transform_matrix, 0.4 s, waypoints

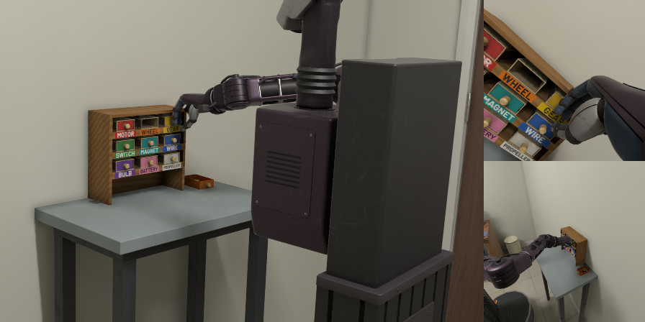R 610 -274 1033, 54 -4 -84, 84 -6 54, 11, tips 13 27 104, 20 51 105, 5 50 105, -8 34 56, -18 33 50. Base. Camera -572 975 1297, 61 -77 -20, -78 -63 5
matrix: 0.075 0.836 0.543 0.610 0.997 -0.062 -0.043 -0.274 -0.002 0.545 -0.839 1.033; gripper: 0.011; thumb: 0.013 0.027 0.104; index: 0.020 0.051 0.105; middle: 0.005 0.050 0.105; ring: -0.008 0.034 0.056; little: -0.018 0.033 0.050
base: 0.000 0.000 0.000

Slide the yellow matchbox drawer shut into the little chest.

matrix: 0.067 0.866 0.495 0.582 0.998 -0.055 -0.038 -0.286 -0.005 0.496 -0.868 1.009; gripper: 0.013; index: 0.020 0.052 0.106; middle: 0.006 0.052 0.105; ring: -0.008 0.034 0.055
